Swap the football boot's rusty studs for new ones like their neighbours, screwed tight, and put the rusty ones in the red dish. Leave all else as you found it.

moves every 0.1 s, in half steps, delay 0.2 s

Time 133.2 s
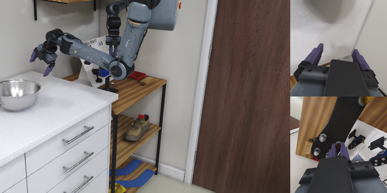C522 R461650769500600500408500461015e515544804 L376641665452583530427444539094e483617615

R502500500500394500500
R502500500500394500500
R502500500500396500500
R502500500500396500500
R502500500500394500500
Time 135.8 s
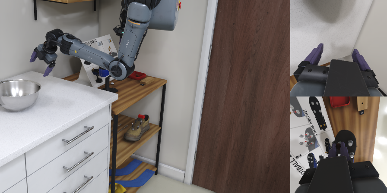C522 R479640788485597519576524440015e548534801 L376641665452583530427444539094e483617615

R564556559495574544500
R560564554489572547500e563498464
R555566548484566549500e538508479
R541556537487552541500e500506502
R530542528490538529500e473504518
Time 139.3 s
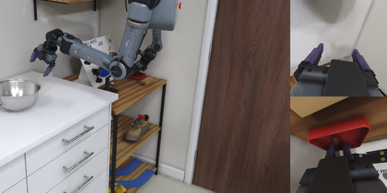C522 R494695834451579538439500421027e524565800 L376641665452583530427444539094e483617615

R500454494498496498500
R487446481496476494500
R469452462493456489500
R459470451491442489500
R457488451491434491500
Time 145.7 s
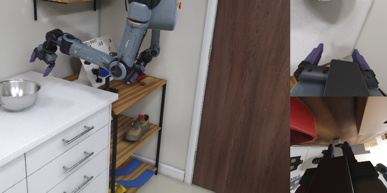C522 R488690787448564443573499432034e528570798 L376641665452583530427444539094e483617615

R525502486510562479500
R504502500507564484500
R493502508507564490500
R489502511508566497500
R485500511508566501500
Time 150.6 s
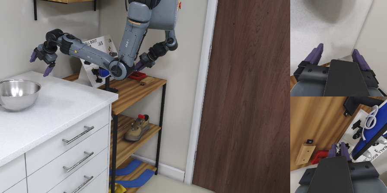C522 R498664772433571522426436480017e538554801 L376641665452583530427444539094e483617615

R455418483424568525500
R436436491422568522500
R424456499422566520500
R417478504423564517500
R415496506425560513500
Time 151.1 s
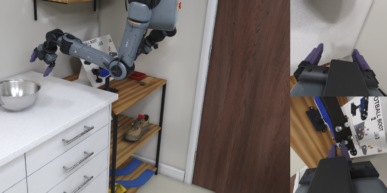C522 R486642767429569515458442570017e534537804 L376641665452583530427444539094e483617615

R423504509433550509500
R435508507445540508500
R456516505464526503500
R474522502482514501500
R486526503492506501500
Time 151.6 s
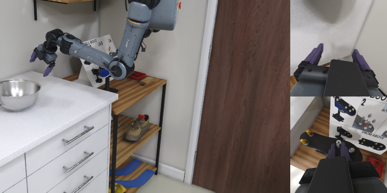C522 R465642769428569507504494600017e533533804 L376641665452583530427444539094e483617615

R490526501
R494516500500500500500
R498506500
hold
hold
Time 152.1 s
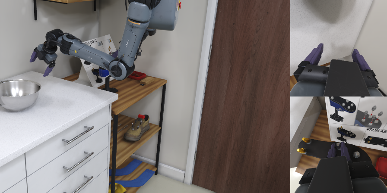C522 R462648769428569506508500600017e532538804 L376641665452583530427444539094e483617615

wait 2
R502502502
R502506502
hold
R500504500
R500504500
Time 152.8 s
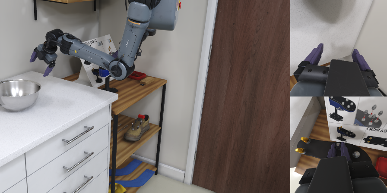C522 R462649769428569506508500600017e533539804 L376641665452583530427444539094e483617615

R500504500
R500504502
hold
R500502500
hold
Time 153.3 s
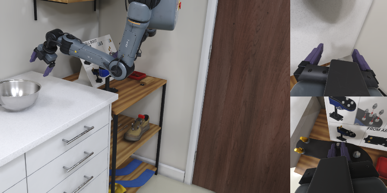C522 R462650769428569506508500600017e532540804 L376641665452583530427444539094e483617615

hold
R502500500500500500510
hold
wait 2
R498498500502500498500
R496496500507492488500
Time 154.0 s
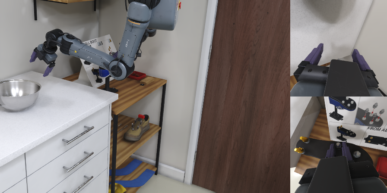C522 R462650769428569506508500600027e533540804 L376641665452583530427444539094e483617615

R498492500514482479500
R498492500518474469500
R498496500521466459500
R498498500521460455500
R500498502519454455500
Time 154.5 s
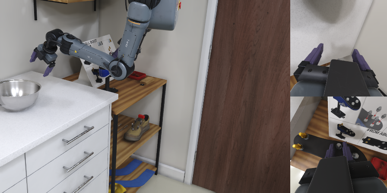C522 R462649769441581504492489599027e532531804 L376641665452583530427444539094e483617615

R502498500519446457500
R500498502521432459500
R500498502523418466500
R500498500520406473500
R500502498518400479500
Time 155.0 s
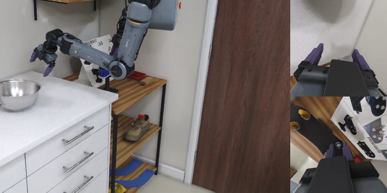C522 R461648769474597502437482575027e528538805 L376641665452583530427444539094e483617615

R500504498517398487500
R500504500515396493500
R500504500513394493500
R500502500512394495500
R498502498512394495500
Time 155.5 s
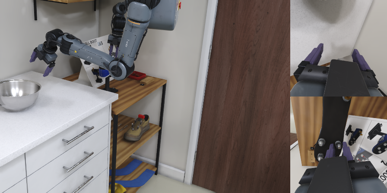C522 R462648769487599501402488487027e525545804 L376641665452583530427444539094e483617615

R500502500510394495500
R500502500508394495500
R500504500508394495500
R500504500508394495500
R500502500508394497500
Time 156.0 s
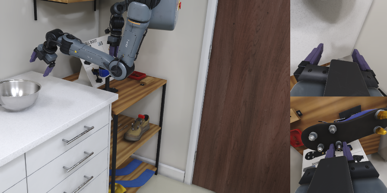C522 R462649769492600500459497409027e524549804 L376641665452583530427444539094e483617615

R500502500506394496500
R502504500504394494500
R500504500504394494500
R500502500502394494500
R500502500502398496500
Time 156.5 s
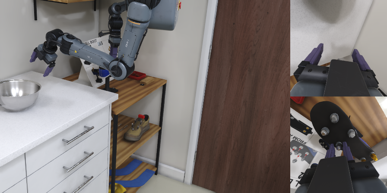C522 R462650769496600500556502417027e522552803 L376641665452583530427444539094e483617615

R500502500500408496500
R500502500500428496500
R498500500500452498500
R500500500500476500500
hold
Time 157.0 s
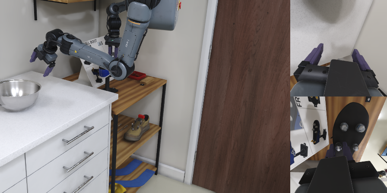C522 R462650769500600500599500486027e520554803 L376641665452583530427444539094e483617615

hold
R500500500500502500473
hold
hold
hold
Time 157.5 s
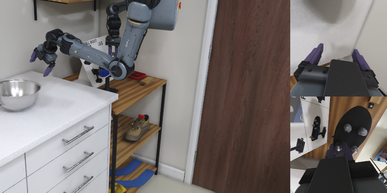C522 R462650769500600500600500491027e520553803 L376641665452583530427444539094e483617615

hold
hold
hold
R500500500500534500500e496494502
R500500500500580500500
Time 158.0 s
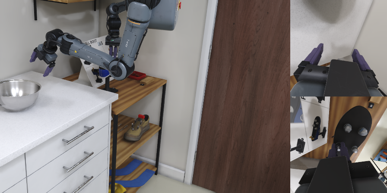C522 R461650769500600500600500491015e520553803 L376641665452583530427444539094e483617615

R500500500500604500500
R500500500500612500500
R500500500500612500500
R500500500500612500500
R500500500500612500500
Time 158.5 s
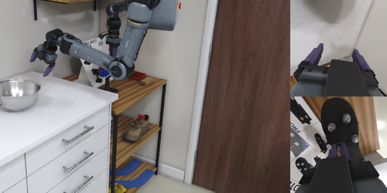C522 R462650769500600500552500415015e520553803 L376641665452583530427444539094e483617615

R500500500500612500500
R500500500500614500500
R500500502500614500500
R500500502500612500500
R500500502500612500500
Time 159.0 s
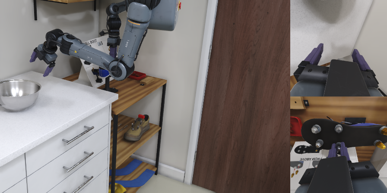C522 R462651769500600500450500413015e520554803 L376641665452583530427444539094e483617615

R500502502500612500500
R500502502500612498500
R500502502500614500500
R500502502500614500500
R500502502500612500500
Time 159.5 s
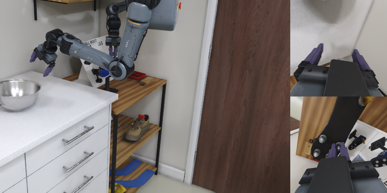C522 R461651769500600500400500503015e521555803 L376641665452583530427444539094e483617615

R500502502500612500500
R502502502500612500500
R502502502500612498500
R502502502500612498500
R502502502500612500500
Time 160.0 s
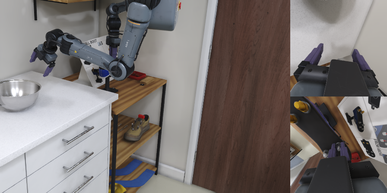C522 R461651769500600500454500589015e521556803 L376641665452583530427444539094e483617615

R502502500500612500500
R502502500500614498500
R502502500500614498500
R502502500500610500500
R502502500500578500500
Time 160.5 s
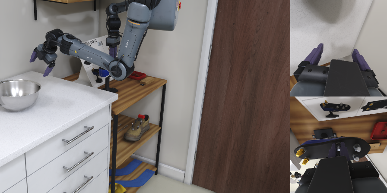C522 R461651769500600500557500582015e521557802 L376641665452583530427444539094e483617615

R502502500500532500500
hold
hold
R500502500500500498512
hold
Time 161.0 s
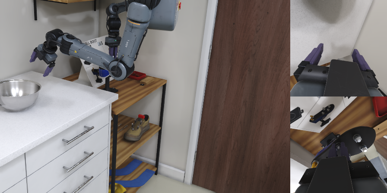C522 R461651769500600500582500558015e521557802 L376641665452583530427444539094e483617615

hold
hold
hold
hold
R500500500500484500500
R500500500500442500500
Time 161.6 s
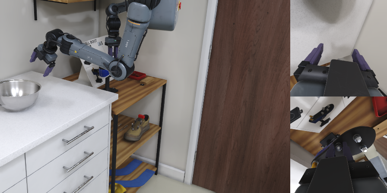C522 R461651769501600500582499557027e521558802 L376641665452583530427444539094e483617615

R500500500500404500500
R500498500498388500500
R500498500498386500500
R500500500500386500500e498488504
R500500500500386500500
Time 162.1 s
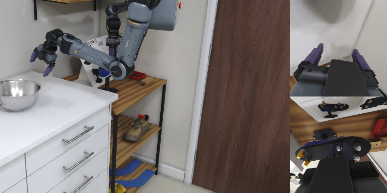C522 R461651769501600500522500597027e521557802 L376641665452583530427444539094e483617615

R500500500500386500500
R500500500500386500500
R500500500500386500500
R500500500500386500500
R500500500500386500500
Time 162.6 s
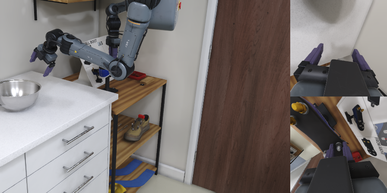C522 R461651769500600500424500565027e520555803 L376641665452583530427444539094e483617615

R500500500500386500500
R500498500498386500500
R500498500498386500500
R500500500500386500500
R500500500500386500500
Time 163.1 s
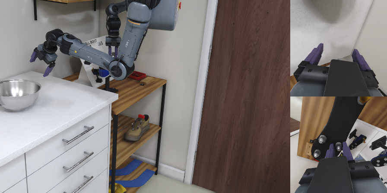C522 R461651769501600500407500463027e520555803 L376641665452583530427444539094e483617615

R500500500500386500500
R500500500500386502500
R500500500500384500500
R500500500500384500500
R500500500498386500500
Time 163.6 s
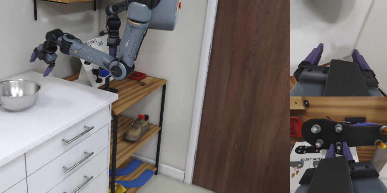C522 R462651769500600500490500400027e520554803 L376641665452583530427444539094e483617615

R500500500498386500500
R500500500500386500500
R500500500500400500473
R500500500500444500500
hold
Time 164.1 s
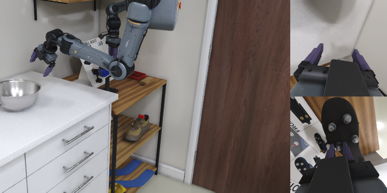C522 R462651769500600500583500445027e520554803 L376641665452583530427444539094e483617615

hold
hold
hold
R500500500500512500500
R500500500500552500500
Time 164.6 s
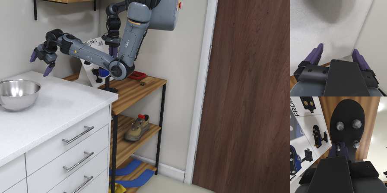C522 R462651769500600500591500458015e520554803 L376641665452583530427444539094e483617615

R500500500500590500500
R500500500500604500500
R500500500500606500500
R500500500500606500500
R500500500500604500500
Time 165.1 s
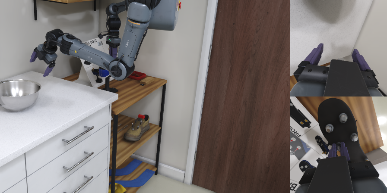C522 R462651769500600500544500410015e520554803 L376641665452583530427444539094e483617615

R500500500500604500500
R500500500502606500500
R500500500502606500500
R500500502500606500500
R500500502500606500500
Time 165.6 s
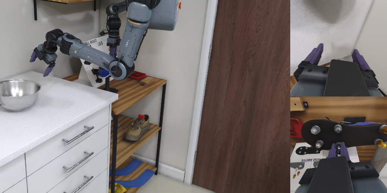C522 R462651769500600500448500415015e520555803 L376641665452583530427444539094e483617615

R500500502500606500500
R500500502500604500500
R500500502500604498500
R500500502500606500500
R500500502502606500500e498496502
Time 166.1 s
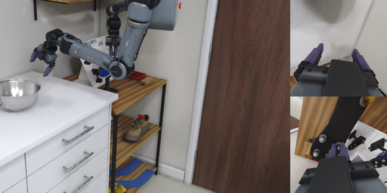C522 R461651769500600500400500498015e521555803 L376641665452583530427444539094e483617615

R500500502500606498500
R500500502500606500500
R502500502500604500500
R502500502500604498500
R502500500500606498500
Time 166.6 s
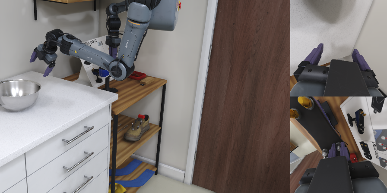C522 R461651769500600500445500584015e521555803 L376641665452583530427444539094e483618615

R502500500500606500500
R502500500500606500500
R502500500500606498500
R502500500500604498500
R502500500500592500500
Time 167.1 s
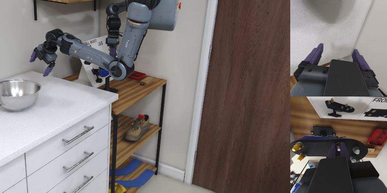C522 R461651769500600500542500591015e521556803 L376641665452583530427444539094e483618615

R502500500500552500500
R500500500500516500500
hold
hold
R500500500500500500512
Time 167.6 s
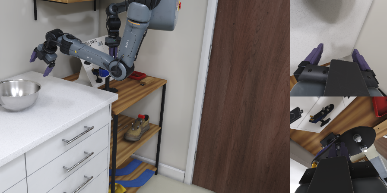C522 R461651769500600500582500557015e521557803 L376641665452583530427444539094e483617615

hold
hold
hold
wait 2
R500500500500484500500
R500500500500442500500
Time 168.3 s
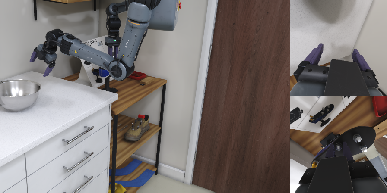C522 R461651769500600500582500557027e521557803 L376641665452583530427444539094e483618615

R500498500500404500500
R500498500500388500500
R500500500500386500500
R502502500500386500500
R502500500500386500500
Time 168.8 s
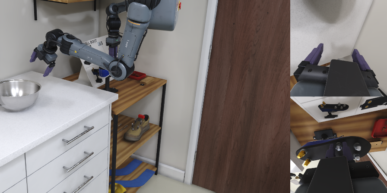C522 R461651769500600500523500597027e521556803 L376641665452583530427444539094e483618615

R500498500500386500500
R498500500500386500500
R500500500500386500500
R500500500500386500500
R500500500500386500500
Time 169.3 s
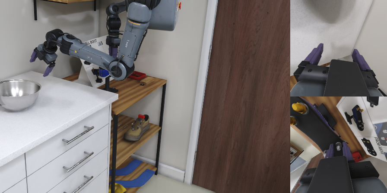C522 R461651769500600500424500565027e521555803 L376641665452583530427444539094e483618615

R500500500500386500500
R500500500500386500500
R500500500500386500500
R500500500500386500500
R500500500500384500500
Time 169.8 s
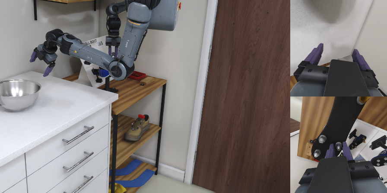C522 R461651769500600500407500463027e520555803 L376641665452583530427444539094e483618615

R500500500500386500500
R500500500500386500500
R500500500500386500500
R500500500500386500500
R500500500498386500500
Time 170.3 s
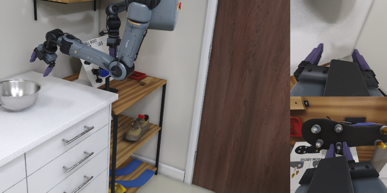C522 R461651769501600500490500400027e520555803 L376641665452583530427444539094e483618615

R500500500498386500500
R500500500500386500500
R500498500500400500473
R500500500500444500500
R500500500500484500500
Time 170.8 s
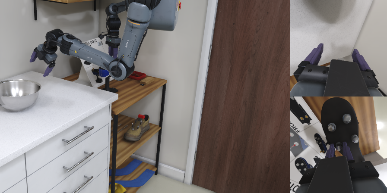C522 R461651769501600500583500444027e520554803 L376641665452583530427444539094e483618615

hold
hold
hold
R500500500500514500500
R500500500500558500500
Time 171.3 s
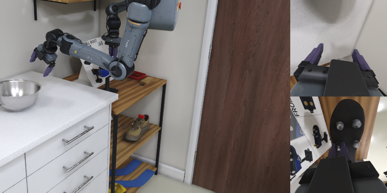C522 R461651769501600500591500457015e520554803 L376641665452583530427444539094e483618615

R500500500500596500500
R500500500500610500500e500492502
R500500500500614500500
R500500500500614500500
R500500500502614500500
